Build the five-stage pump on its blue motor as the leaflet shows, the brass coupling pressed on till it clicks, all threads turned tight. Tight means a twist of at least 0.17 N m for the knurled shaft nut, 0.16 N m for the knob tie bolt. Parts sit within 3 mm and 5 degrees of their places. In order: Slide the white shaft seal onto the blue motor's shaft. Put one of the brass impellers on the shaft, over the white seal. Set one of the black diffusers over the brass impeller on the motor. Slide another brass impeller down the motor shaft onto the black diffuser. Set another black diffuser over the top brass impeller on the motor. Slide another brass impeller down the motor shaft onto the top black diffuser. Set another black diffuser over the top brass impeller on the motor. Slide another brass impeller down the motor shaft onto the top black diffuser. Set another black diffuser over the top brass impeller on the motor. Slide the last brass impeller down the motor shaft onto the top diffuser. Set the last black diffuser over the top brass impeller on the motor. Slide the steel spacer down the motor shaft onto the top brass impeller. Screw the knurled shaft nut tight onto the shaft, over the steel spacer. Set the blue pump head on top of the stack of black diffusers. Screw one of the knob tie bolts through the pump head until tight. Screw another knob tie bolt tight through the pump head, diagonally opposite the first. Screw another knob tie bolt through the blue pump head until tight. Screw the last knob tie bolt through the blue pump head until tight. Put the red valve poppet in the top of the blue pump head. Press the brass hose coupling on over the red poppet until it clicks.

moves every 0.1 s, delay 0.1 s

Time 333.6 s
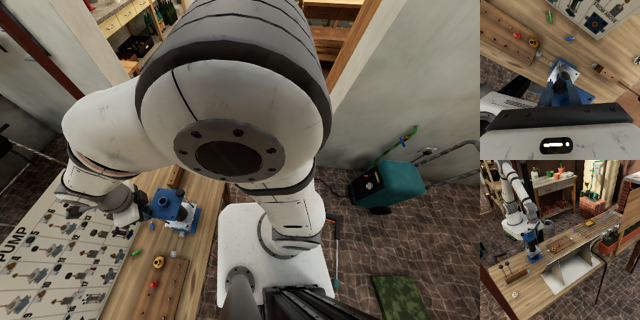C559 R424633281500600500472500596025e499518275

R500500501500512500500
hold
hold
R500500500500500500510
hold
hold
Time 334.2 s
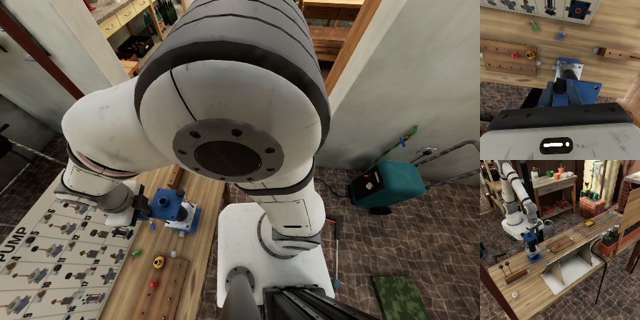C559 R424633281500600500491500600025e499518275

hold
hold
hold
R500500500500496500500
R500500500500477500500
